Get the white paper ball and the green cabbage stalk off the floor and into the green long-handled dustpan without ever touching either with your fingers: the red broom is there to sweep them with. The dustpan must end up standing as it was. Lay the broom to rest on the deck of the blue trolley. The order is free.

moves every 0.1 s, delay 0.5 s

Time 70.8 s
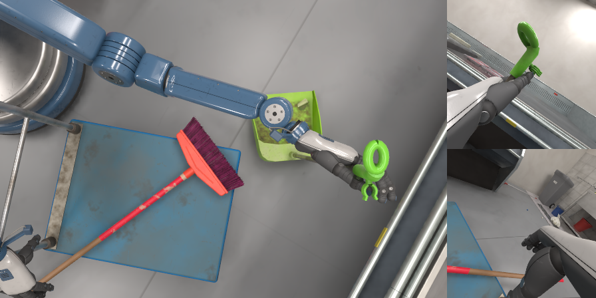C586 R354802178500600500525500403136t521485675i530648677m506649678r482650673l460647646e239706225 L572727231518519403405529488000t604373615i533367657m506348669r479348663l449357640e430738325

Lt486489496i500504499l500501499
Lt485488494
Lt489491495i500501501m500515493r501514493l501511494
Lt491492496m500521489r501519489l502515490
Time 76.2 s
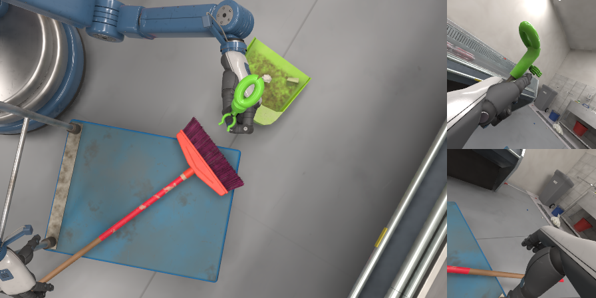C586 R354802178500600500525500403136t521485675i530648677m506649678r482650673l460647646e239706225 L488724279441527424428526565000t599372617i532406622m507431589r483437586l460435598e409772368

L464495532501515499500e500499525
L465496533501515499500i500502498m500500498e502493546
L467496533501515499500r500500498e503489551
L470496531501515499500i500502498m500500498e503487546
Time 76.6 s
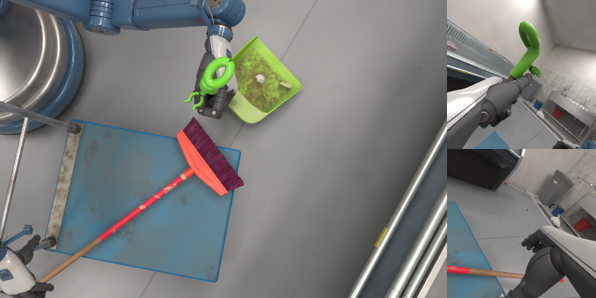C586 R354802178500600500525500403136t521485675i530648677m506649678r482650673l460647646e239706225 L471724292427525436442526577000t599372617i532407621m507432588r482437584l460435598e406775374

L475496526501513499500e503488536
L481497520501510498500i500502498m500499498r500499498l499500497e503489528
L488497513501506498500e504491520
L495497507i500501498e505493511
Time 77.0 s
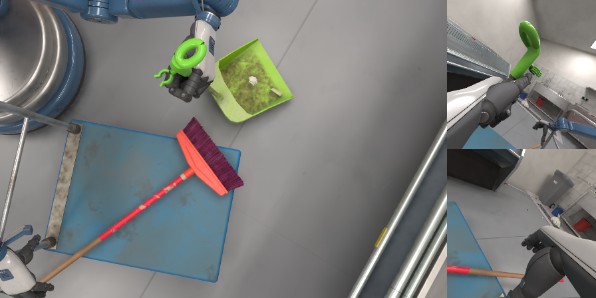C586 R355801178500600500525500403136t521485675i530648677m506649678r482650673l460647646e239706225 L453723308414523454460526588000t599372617i532408619m507432587r482438582l460435598e403774390

Lm500499498r500499498e505495504
L500497501500501497500i500501498
L499498500500501496500
Li500501498m500499498r500499498
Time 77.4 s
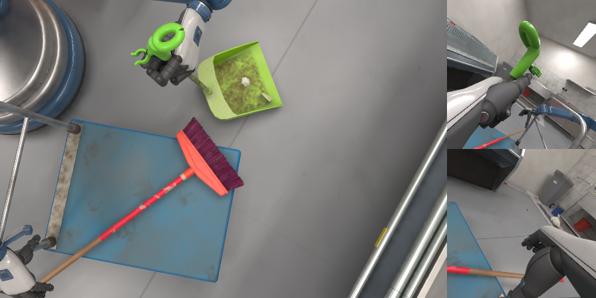C586 R354802178500600500525500403136t521485675i530648677m506649678r482650673l460647646e239706225 L444723317409522465471526592000t599372617i532408617m507433586r482437580l460436598e402771402

L499497501501500496500
L504497501501500496500i500501498
L512497502500499496500m500499498r500499498
L519497502499499497500i500501498
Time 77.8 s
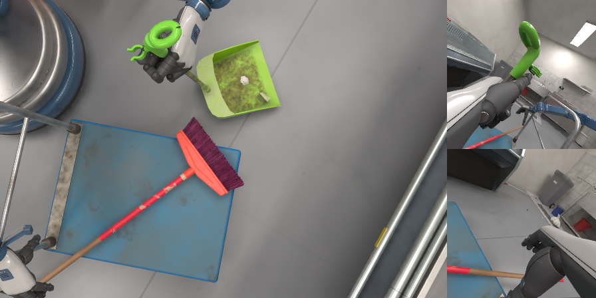C586 R355802178500600500525500403136t521485675i530648677m506649678r482650673l460647646e239706225 L444722318408521467473526593000t599372617i532408615m507433586r483437578l460436597e403771403

L523497503498499498500
L521499503498499498500i500501498m500499498r500499498
L517503503498499497500
L511506503i501501498e505496500
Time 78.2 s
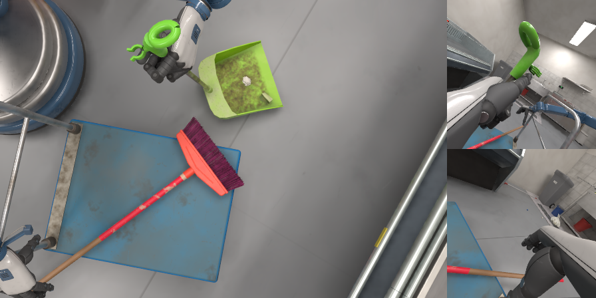C586 R354802178500600500525500403136t521485675i530648677m506649678r482650673l460647646e239706225 L445722318408523467473527593000t599372617i532408613m507433585r483438577l460437597e405770402

L505508503500500497500m500499498l499499497e502496507
L500506502i500501498e500496509
L499502501r500499498e500497506
Li500501498m500499498l499499497e501498502
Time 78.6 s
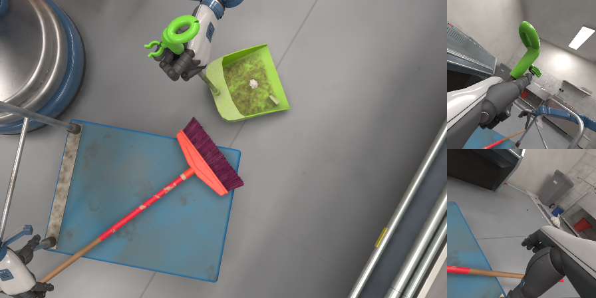C586 R355802178500600500525500403136t521485675i530648677m506649678r482650673l460647646e239706225 L455722319409520464471530591000t599372617i532408611m507433585r483438576l460437597e409767399

hold
Li500501498l499499497
Lm500499498r499499498
Li500501498l499499497
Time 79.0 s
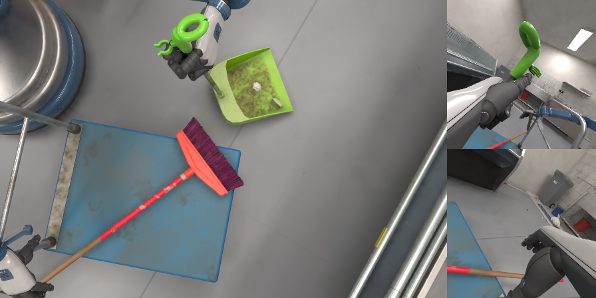C586 R354801178500600500525500403136t521485675i530648677m506649678r482650673l460647646e239706225 L457726319409519464471531590000t599372617i533408609m507433584r483438576l460437597e409767401

L499497501
Li500501498m500499498r500499498l499499497
hold
Li500501498l499499497
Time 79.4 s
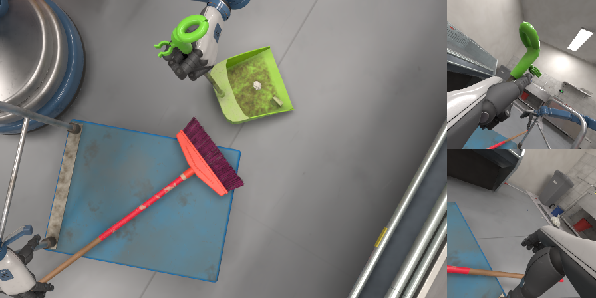C586 R354802178500600500525500403136t521485675i530648677m506649678r482650673l460647646e239706225 L457726319409520464471531590000t599372617i533408607m507434584r483438575l460438596e409767401

Lm500499498r500499498l499499497
L498497500i500501498
L496493498l499499497
L495489494m500499498r500499498
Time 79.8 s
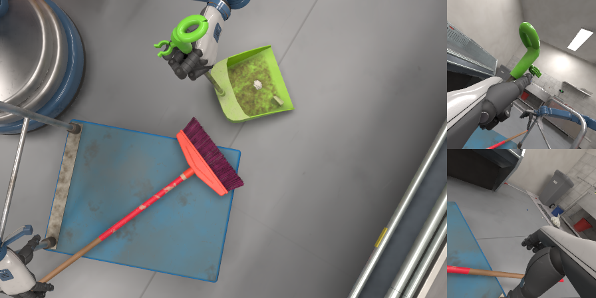C586 R354802178500600500525500403136t521485675i530648677m506649678r482650673l460647646e239706225 L457726320409520464471531590000t599372617i533408606m507434583r482439574l460438596e409766401

L493489490l499499497
L491493488m500499498
L491499488m500499498l499499497
L493502490r500499498
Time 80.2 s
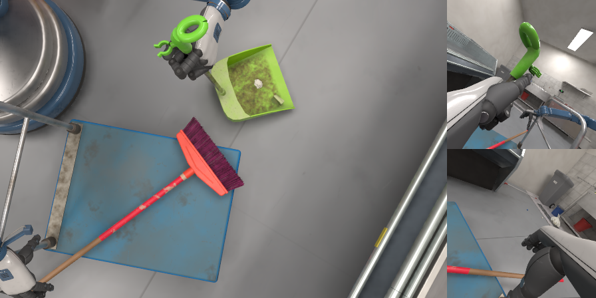C586 R354802178500600500525500403136t521485675i530648677m506649678r482650673l460647646e239706225 L457726319409520464471531590000t599372617i533408605m507434583r482439573l460439595e409767401

L495505495m500499498l499499497
L497506498
Lm500499498l499499497
hold
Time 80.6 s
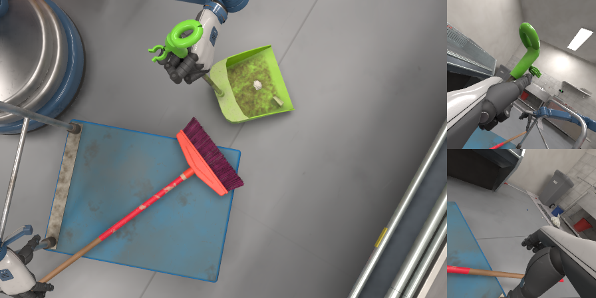C586 R354802178500600500525500403136t521485675i530648677m506649678r482650673l460647646e239706225 L454723315409520464471531591000t598372617i533408605m507435582r483439572l460439595e409767400

Lm500499498l499499497
hold
L499498502m500499498
L501498507500500497500l499499497
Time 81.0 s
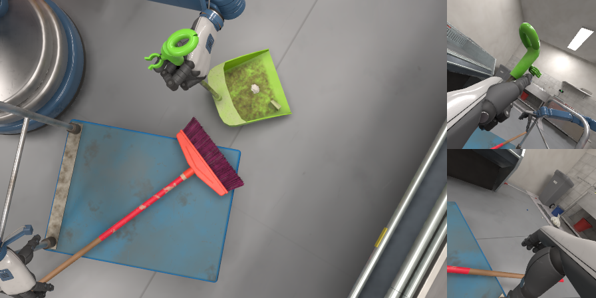C586 R355802178500600500525500403136t521485675i530648677m506649678r482650673l460647646e239706225 L453726312409520464471531590000t598372618i533408605m507435582r483440572l460440594e407769399

L503497512499500498500m500499498
L505497516498500498500
L505498516498500498500m500499498r500499498l499499497
L504498515498500498500
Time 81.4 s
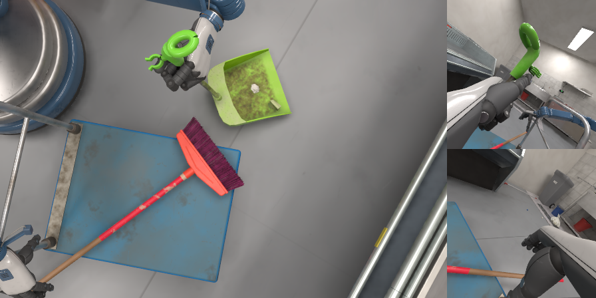C586 R354802178500600500525500403136t521485675i530648677m506649678r482650673l460647646e239706225 L453726312409520464471531590000t598372618i533408604m507435581r483440571l461440594e407769399

L503498513498501498500m500499498
L501498508l499499497
Lm500499498
hold
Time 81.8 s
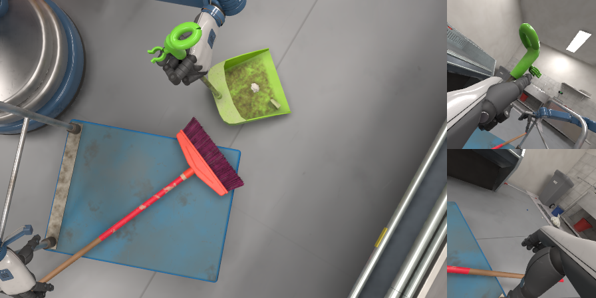C586 R354802178500600500525500403136t521485675i530648677m506649678r482650673l460647646e239706225 L455726318409517463470534589000t598372618i533408604m507435581r483440571l461441594e406769400

Lm500499498l499499497
L499498500500500500500t494493496i500501499r499499498l499500498
Lt503505504i499507514m500502502r500500499
Lt511537525i498503546m500508532r501510512l500501505
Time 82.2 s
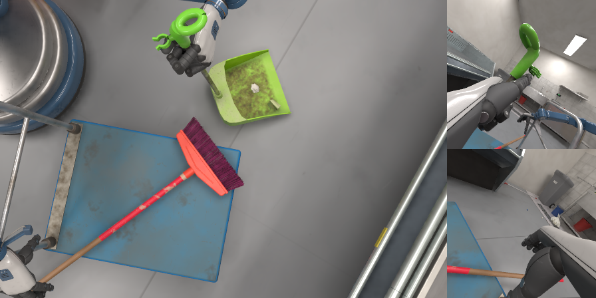C586 R354802178500600500525500403136t521485675i530648677m506649678r482650673l460647646e239706225 L456726322408515463470536588000t598372618i533408604m507435580r483440570l461441593e406769400

Lt494581549i497479565m500479581r502505564l503496532
Lt448615553i499442551m499436588r501445601l501466557
Lt422600530i500445521m499418556r498398580l494428549
Li500472502l499423519
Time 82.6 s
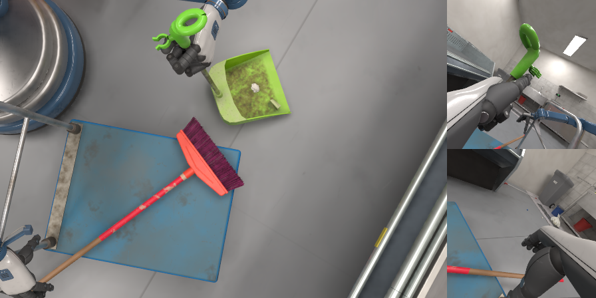C586 R354802178500600500525500403136t521485675i530648677m506649678r482650673l460647646e239706225 L456726322408513463470536588000t597372618i533409605m507436580r482440570l461442593e406770400

Lt471519498m499478501l506454494
Lt488510497i500497499m499485499r500489498l503479491
Lt493507498i500497499m500489500r500496499
Lm500493500
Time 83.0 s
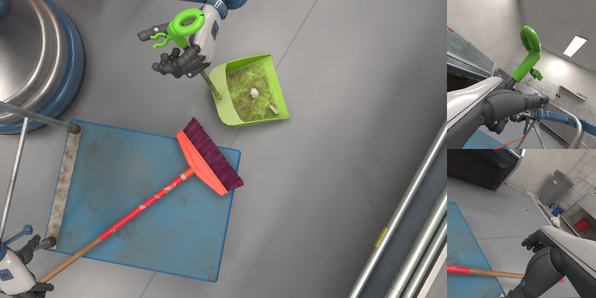C586 R354802178500600500525500403136t521485675i530648677m506649678r482650673l460647646e239706225 L456726322408515463470536588070t571474677i530369679m507397672r485418664l454424645e406769400

hold
L504498503500499500500
L513496507500497500500
L524494512500495499500e511489505
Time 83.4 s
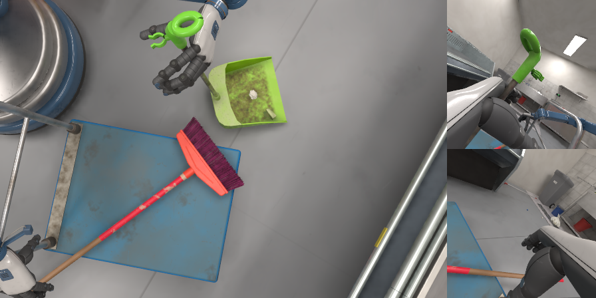C586 R354802178500600500525500403136t521485675i530648677m506649678r482650673l460647646e239706225 L456726322408515463470536588136t524512676i530354678m506355678r482351673l460356647e406769400

L533493516500493499500e515485506
L540491519500491500500e517483504
L545490521500490500500e519481504
L547490522500489500500
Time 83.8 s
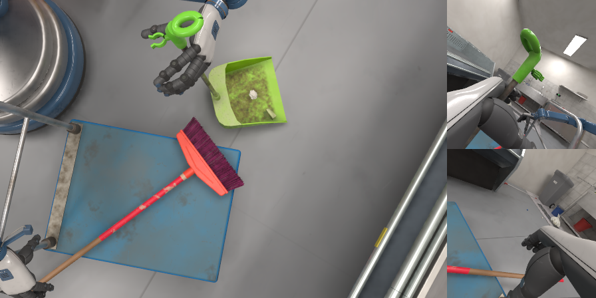C586 R354802178500600500525500403136t521485675i530648677m506649678r482650673l460647646e239706225 L459725323409515461468536588136t522516675i530351677m506351678r482350673l460353646e407768401

L547490522500489499500
L544491521500490499500
L540491519500491499500
L532493515500493500500
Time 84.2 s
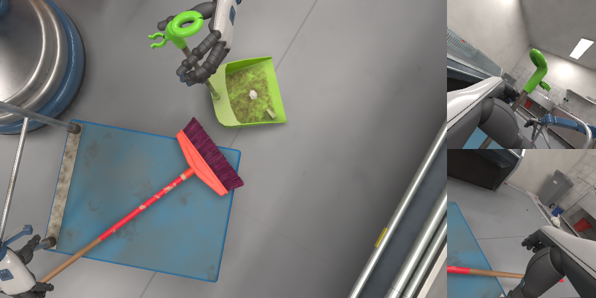C586 R354802178500600500525500403136t521485675i530648677m506649678r482650673l460647646e239706225 L474723329414515452459536584136t522516675i530351677m506351678r482350673l460353646e414761403

L523494511500495500500
L513496507500497499500
L505497503
hold
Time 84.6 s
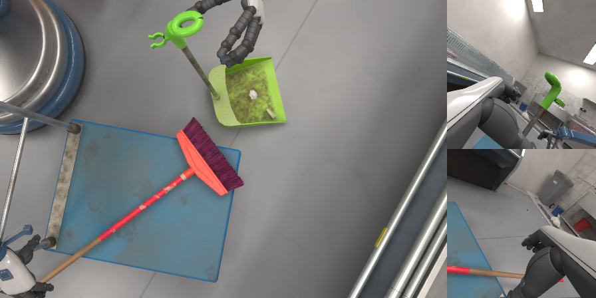C586 R354802178500600500525500403136t521485675i530648677m506649678r482650673l460647646e239706225 L494719338422515439447536577136t522516675i530351677m506351678r482350672l460353646e423752404

hold
hold
hold
L499498501
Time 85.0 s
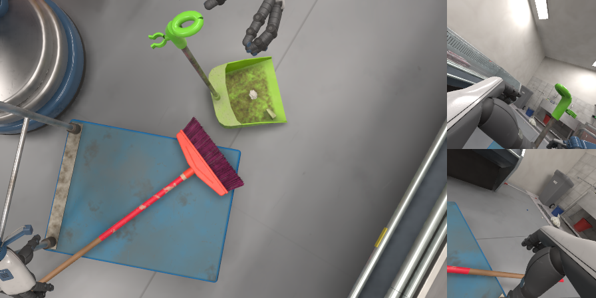C586 R354802178500600500525500403136t521485675i530648677m506649678r482650673l460647646e239706225 L504718341427515434442537573136t522516675i530351677m506351678r482350672l460353646e426748404

hold
hold
hold
hold
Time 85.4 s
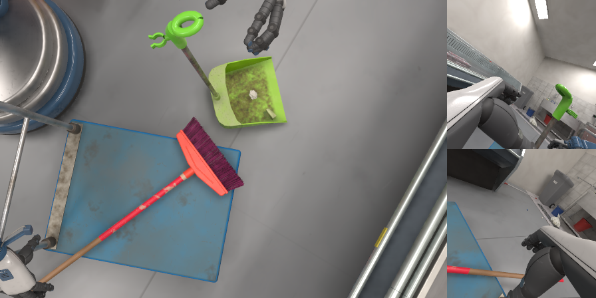C586 R354802178500600500525500403136t521485675i530648677m506649678r482650673l460647646e239706225 L504718341427515434442537573136t522516675i530351677m506351678r482350672l460353646e426748404

hold
hold
hold
hold
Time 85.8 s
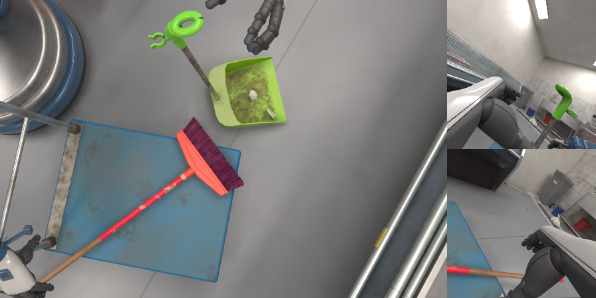C586 R354802178500600500525500403136t521485675i530648677m506649678r482650673l460647646e239706225 L504718342427515434442537573136t522516675i530351677m506351678r482350672l460353646e426748404

done
